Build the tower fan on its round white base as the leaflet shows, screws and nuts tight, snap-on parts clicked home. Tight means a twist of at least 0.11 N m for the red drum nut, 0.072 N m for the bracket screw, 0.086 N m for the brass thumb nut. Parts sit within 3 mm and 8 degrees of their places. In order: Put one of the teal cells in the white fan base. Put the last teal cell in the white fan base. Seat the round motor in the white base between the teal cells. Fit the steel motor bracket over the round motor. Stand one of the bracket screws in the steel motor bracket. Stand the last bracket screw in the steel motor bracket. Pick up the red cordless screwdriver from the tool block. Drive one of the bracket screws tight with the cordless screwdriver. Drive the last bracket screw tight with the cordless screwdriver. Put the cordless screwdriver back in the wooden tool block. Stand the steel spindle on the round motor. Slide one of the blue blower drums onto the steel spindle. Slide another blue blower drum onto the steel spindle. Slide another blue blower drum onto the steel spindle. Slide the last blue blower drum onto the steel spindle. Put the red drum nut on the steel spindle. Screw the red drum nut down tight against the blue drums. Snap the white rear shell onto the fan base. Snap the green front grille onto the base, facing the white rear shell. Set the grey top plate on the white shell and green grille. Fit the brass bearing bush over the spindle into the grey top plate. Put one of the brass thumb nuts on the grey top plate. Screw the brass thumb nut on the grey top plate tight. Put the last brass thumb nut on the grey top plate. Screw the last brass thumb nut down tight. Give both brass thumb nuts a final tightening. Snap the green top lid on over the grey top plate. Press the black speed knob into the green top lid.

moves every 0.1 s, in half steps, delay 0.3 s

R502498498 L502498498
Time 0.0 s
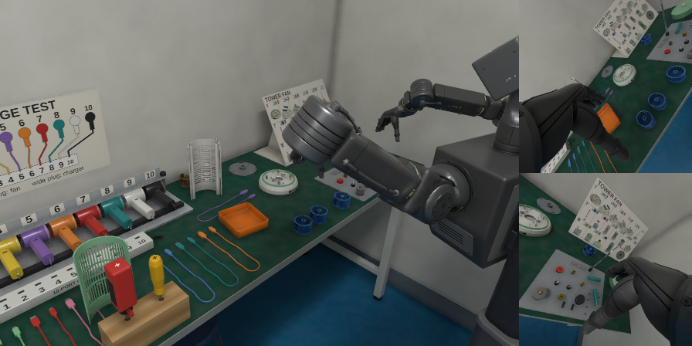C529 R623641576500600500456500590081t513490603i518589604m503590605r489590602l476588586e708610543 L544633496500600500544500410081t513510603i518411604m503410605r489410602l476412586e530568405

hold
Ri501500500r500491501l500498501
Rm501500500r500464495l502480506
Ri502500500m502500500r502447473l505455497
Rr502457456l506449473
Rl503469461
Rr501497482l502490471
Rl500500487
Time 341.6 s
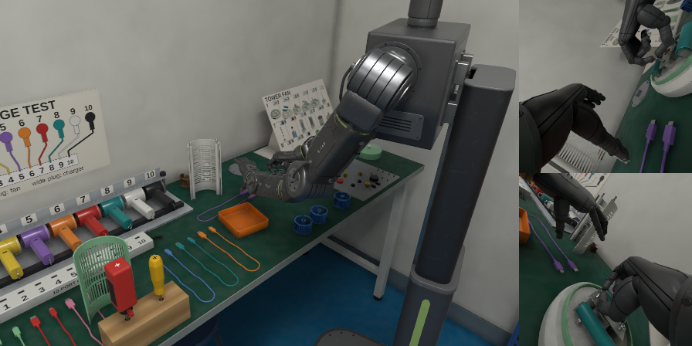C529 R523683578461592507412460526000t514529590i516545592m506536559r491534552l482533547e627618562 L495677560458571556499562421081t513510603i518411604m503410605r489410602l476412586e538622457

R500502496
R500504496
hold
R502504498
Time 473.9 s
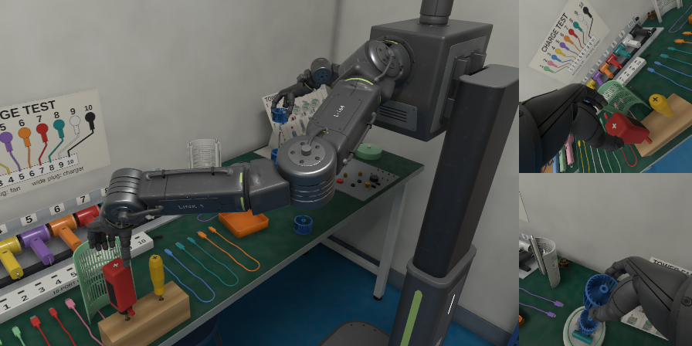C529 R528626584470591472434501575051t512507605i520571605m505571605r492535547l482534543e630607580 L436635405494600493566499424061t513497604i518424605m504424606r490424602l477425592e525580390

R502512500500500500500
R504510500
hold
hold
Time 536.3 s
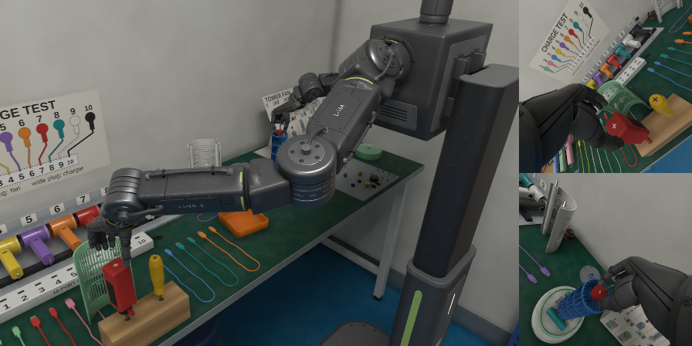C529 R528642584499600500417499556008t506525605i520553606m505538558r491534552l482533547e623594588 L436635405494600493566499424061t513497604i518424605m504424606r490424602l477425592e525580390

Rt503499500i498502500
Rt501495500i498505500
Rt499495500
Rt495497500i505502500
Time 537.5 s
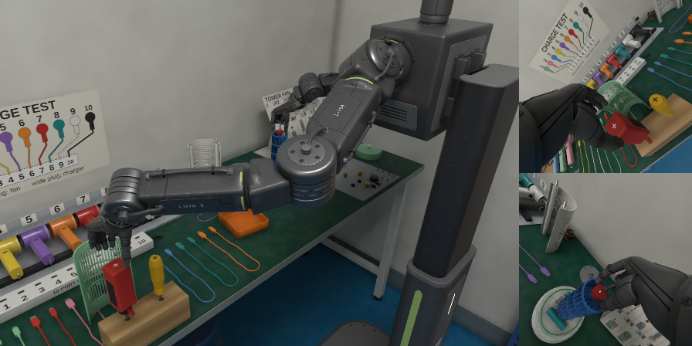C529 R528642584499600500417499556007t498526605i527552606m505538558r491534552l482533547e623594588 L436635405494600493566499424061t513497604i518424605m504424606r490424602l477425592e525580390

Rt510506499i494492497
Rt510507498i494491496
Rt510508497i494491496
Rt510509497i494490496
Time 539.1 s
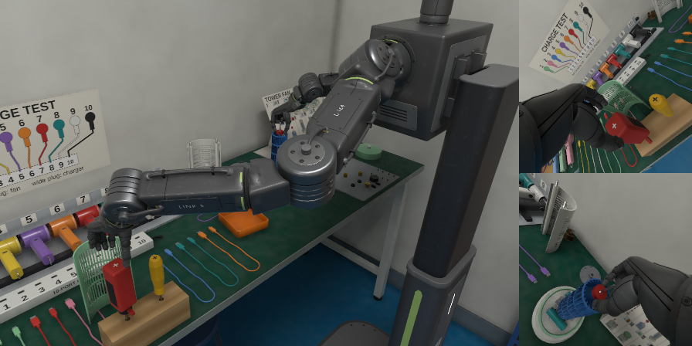C529 R528642584499600500417499556017t511519605i516560606m505538558r491534552l482533547e623594588 L436635405494600493566499424061t513497604i518424605m504424606r490424602l477425592e525580390

Rt508512499i493488497
Rt509511498i493489496
Rt510506500i494491498
Rt511506499i495492497
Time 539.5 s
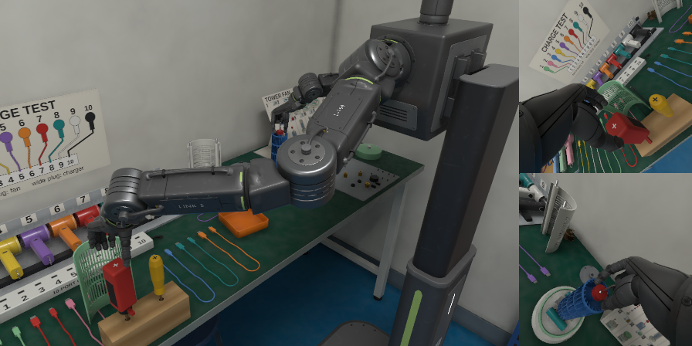C529 R528642584499600500417499556004t499528605i527551605m505538558r491534552l482533547e623594588 L436635405494600493566499424061t513497604i518424605m504424606r490424602l477425592e525580390

Ri494492497
Rt511508497i494491496
Rt511509497i494491496
Rt511510496i495490496
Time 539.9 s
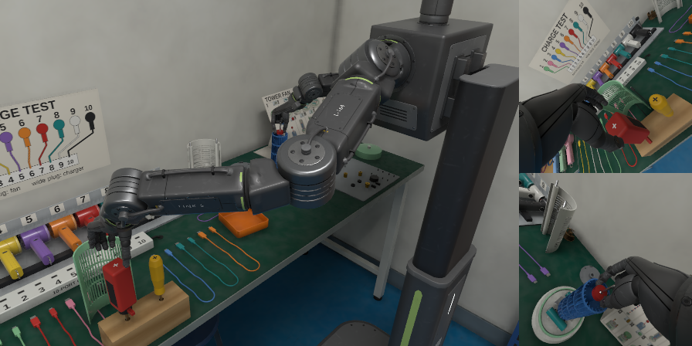C529 R528642584499600500417499556004t502528605i524551606m505538558r491534552l482533547e623594588 L436635405494600493566499424061t513497604i518424605m504424606r490424602l477425592e525580390

Ri496490496
Rt509512497i497489497
hold
Rt503498500i498503500
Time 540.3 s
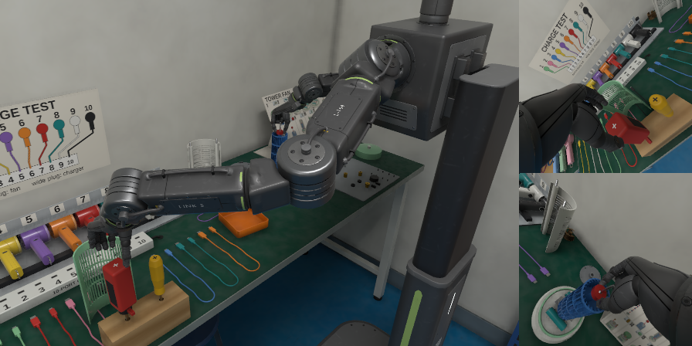C529 R528642584499600500417499556009t508524605i517554606m505538558r491534552l482533547e623594588 L436635405494600493566499424061t513497604i518424605m504424606r490424602l477425592e525580390

Rt501495500i499505500
Rt499496500i500505500
Rt493498500i505502500
Rt487502500i511498500
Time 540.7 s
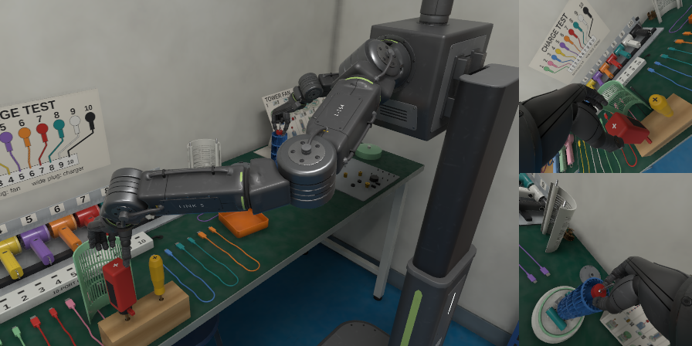C529 R528642584499600500417499556011t514523605i513555606m505538558r491534552l482533547e623594588 L436635405494600493566499424061t513497604i518424605m504424606r490424602l477425592e525580390

Rt485506500i513494500
Rt490508499i510493499
Rt499509499i503492499
Rt507511499i496489498
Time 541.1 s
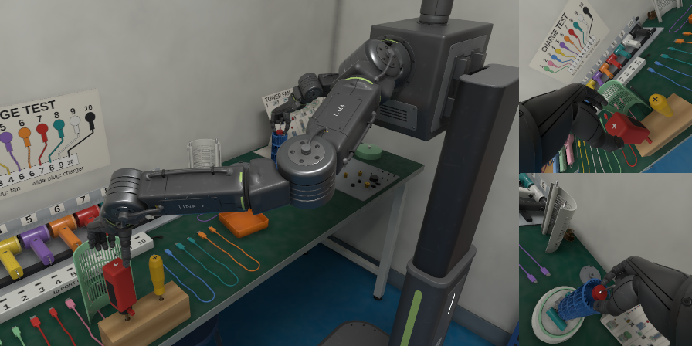C529 R528642584499600500417499556017t508519605i518559606m505538558r491534552l482533547e623594588 L436635405494600493566499424061t513497604i518424605m504424606r490424602l477425592e525580390

Rt510512499i493488497
Rt510507500i494491498
Rt510507499i494492497
hold
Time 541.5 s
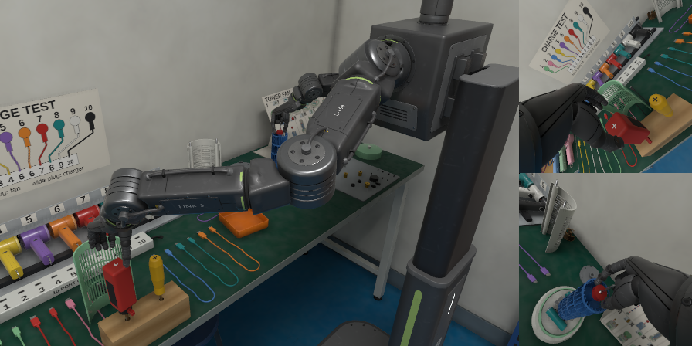C529 R528642584499600500417499556003t500529604i526550605m505538558r491534552l482533547e623594588 L436635405494600493566499424061t513497604i518424605m504424606r490424602l477425592e525580390

Rt510508498i494491496
Rt511509497i494491496
Rt511509497i493491496
Rt511511496
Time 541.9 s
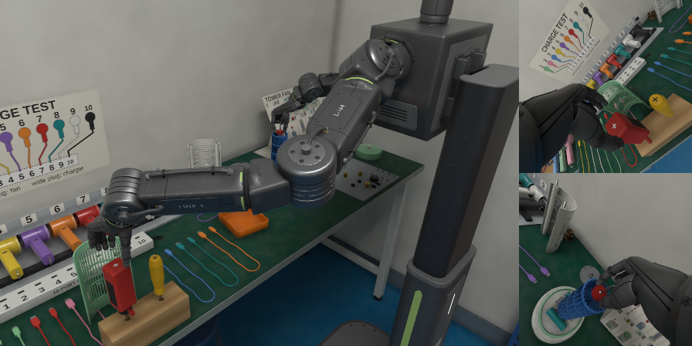C529 R528642584499600500417499556005t503527605i523551606m505538558r491534552l482533547e623594588 L436635405494600493566499424061t513497604i518424605m504424606r490424602l477425592e525580390

Rt510512496i496489496
hold
Rt503499500i498501500
Rt501496499i499505500
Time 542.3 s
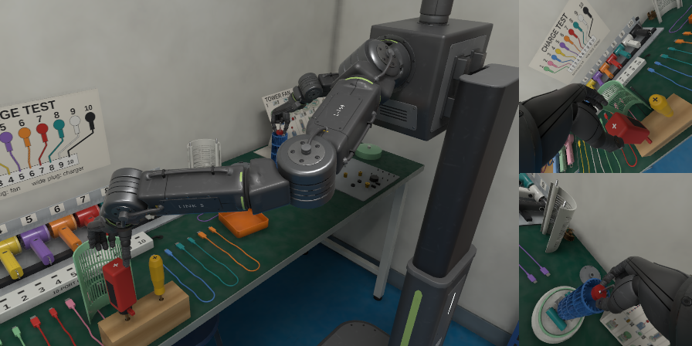C529 R528642584499600500417499556010t509524605i516554606m505538558r491534552l482533547e623594588 L436635405494600493566499424061t513497604i518424605m504424606r490424602l477425592e525580390

Rt500496500i499505500
Rt496497500i503503500
Rt490501500i510500500
Rt486505500i514495500
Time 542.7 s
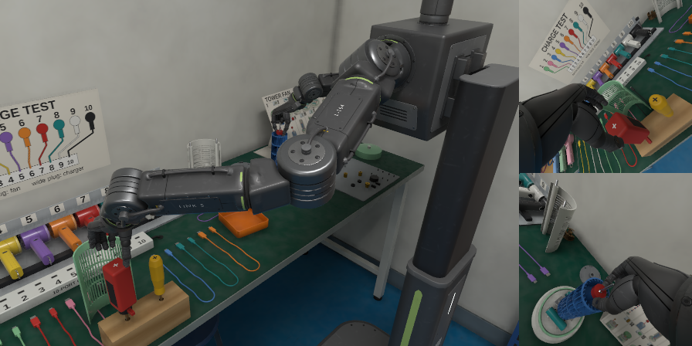C529 R528642584499600500417499556013t514521605i512556606m505538558r491534552l482533547e623594588 L436635405494600493566499424061t513497604i518424605m504424606r490424602l477425592e525580390

Rt487507500i512493500
Rt495508500i505492500
Rt503510499i497490498
Rt509512499i493488497
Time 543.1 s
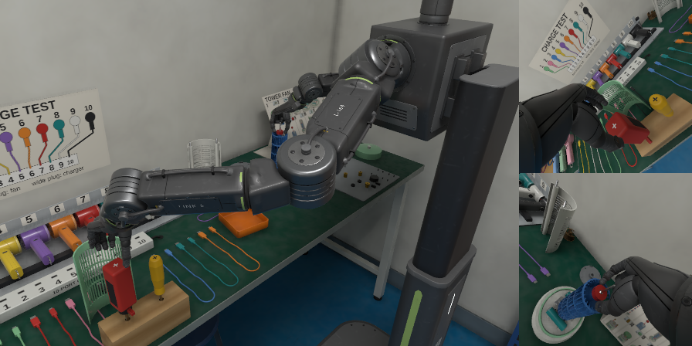C529 R528642584499600500417499556015t505521605i522558606m505538558r491534552l482533547e623594588 L436635405494600493566499424061t513497604i518424605m504424606r490424602l477425592e525580390

Rt511508499
Ri495492497
Ri495492497
Rt510507498i494492496
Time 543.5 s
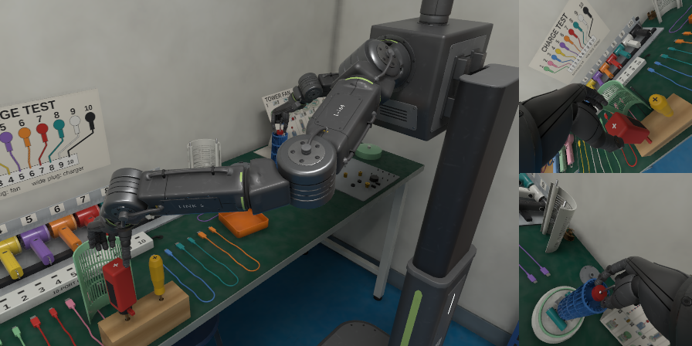C529 R528642584499600500417499556003t500529605i526550605m505538558r491534552l482533547e623594588 L436635405494600493566499424061t513497604i518424605m504424606r490424602l477425592e525580390

Rt510508497i493491496
Rt511509497i493491496
Rt511510497i494490497
Ri496490497
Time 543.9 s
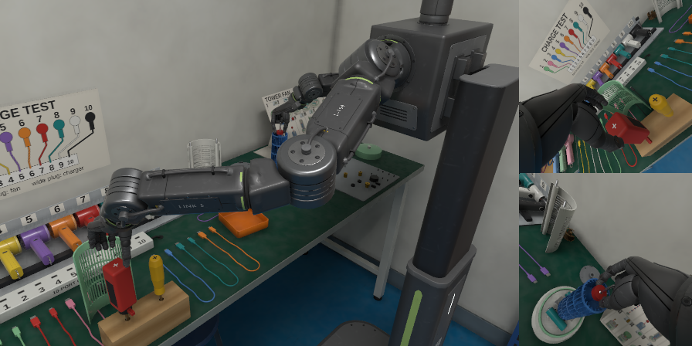C529 R528642584499600500417499556006t503527605i523552606m505538558r491534552l482533547e623594588 L436635405494600493566499424061t513497604i518424605m504424606r490424602l477425592e525580390

Rt508512496
Rt503500500i497500500
Rt502497500i498503500
Rt502496500i499505500
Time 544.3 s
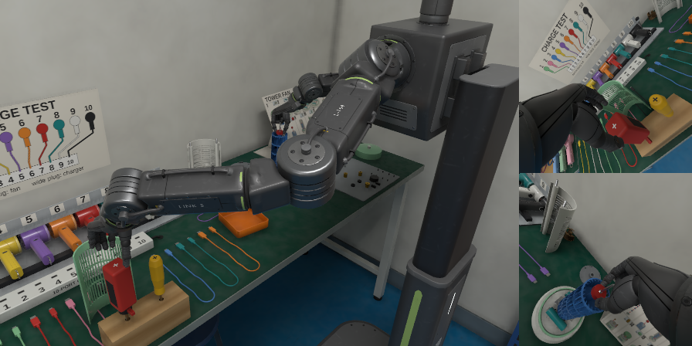C529 R528642584499600500417499556010t511524605i515555606m505538558r491534552l482533547e623594588 L436635405494600493566499424061t513497604i518424605m504424606r490424602l477425592e525580390

Rt499497499i501504499
Rt493499500i507501500
R504500500t486503500i512497500
Rt486506500i514494500
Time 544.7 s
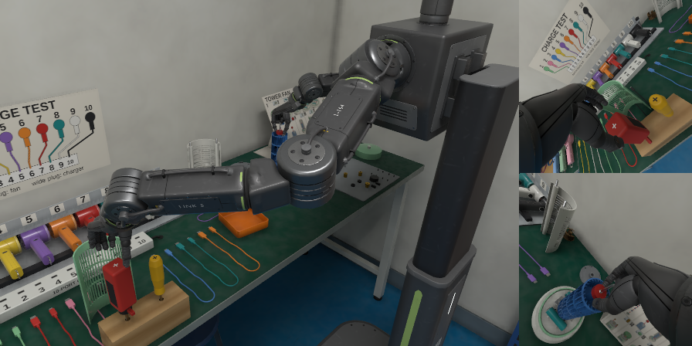C529 R528642584499600500417499556015t514521605i512557606m505538558r491534552l482533547e623594588 L436635405494600493566499424061t513497604i518424605m504424606r490424602l477425592e525580390

Rt491508500i508493500
Rt500510500i500491499
Rt507512499i494488498
Rt510512498i493488496
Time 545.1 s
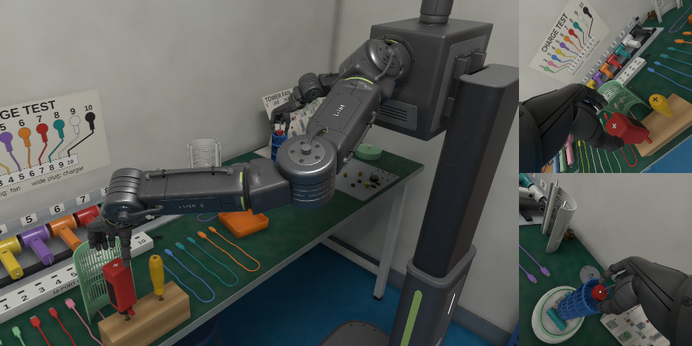C529 R528642584499600500417499556013t501522605i524556606m505538558r491534552l482533547e623594588 L436635405494600493566499424061t513497604i518424605m504424606r490424602l477425592e525580390

Rt510506499i494491497
Rt510506499
Rt511507499i495492497
Rt511508498i495492496
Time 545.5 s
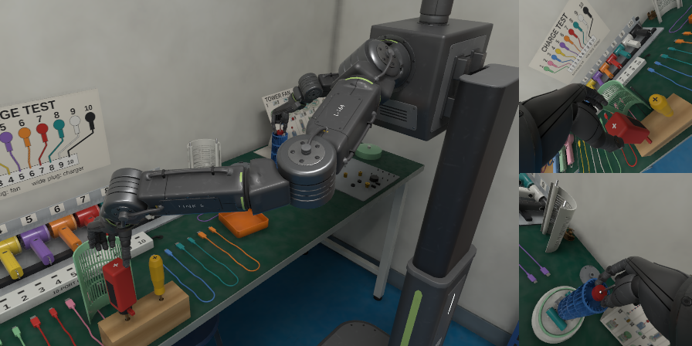C529 R528642584499600500417499556002t500529605i525550606m505538558r491534552l482533547e623594588 L436635405494600493566499424061t513497604i518424605m504424606r490424602l477425592e525580390

Rt511509497i494491496
Rt511510496i494490496
Rt510511496i494490496
Rt509512496
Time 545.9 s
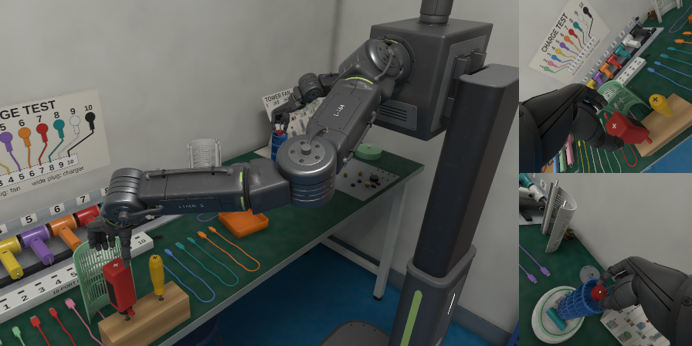C529 R528642584499600500417499556007t504526605i522552606m505538558r491534552l482533547e623594588 L436635405494600493566499424061t513497604i518424605m504424606r490424602l477425592e525580390

Ri498489497
Rt502498500i498502500
Rt501495500i499505500
Rt500495500
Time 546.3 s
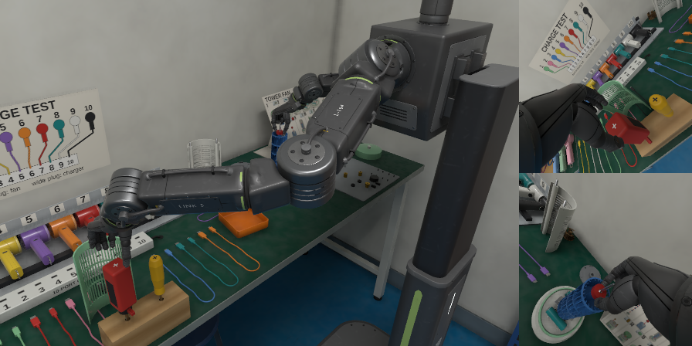C529 R528642584499600500417499556010t512524605i514554605m505538558r491534552l482533547e623594588 L436635405494600493566499424061t513497604i518424605m504424606r490424602l477425592e525580390

Rt495498500i505503500
Rt489502500i511499500
Rt485506500i514495500
Rt489508500i511493500
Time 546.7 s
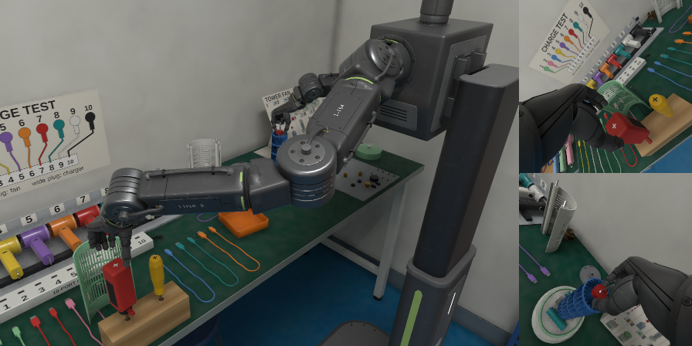C529 R528642584499600500417499556016t514520605i512558605m505538558r491534552l482533547e623594588 L436635405494600493566499424061t513497604i518424605m504424606r490424602l477425592e525580390

Rt496508499i503492499
Rt505511499i496489498
Rt509512499i493488497
Rt510507500i494491498
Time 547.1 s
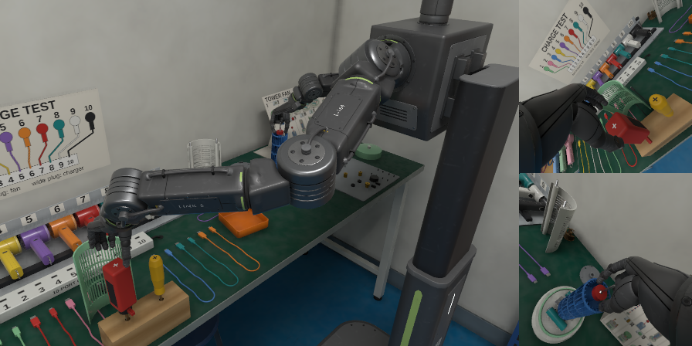C529 R528642584499600500417499556011t500523605i527555606m505538558r491534552l482533547e623594588 L436635405494600493566499424061t513497604i518424605m504424606r490424602l477425592e525580390

hold
Rt510506499i494492497
Rt510507498i494491496
Rt511508497i494491496
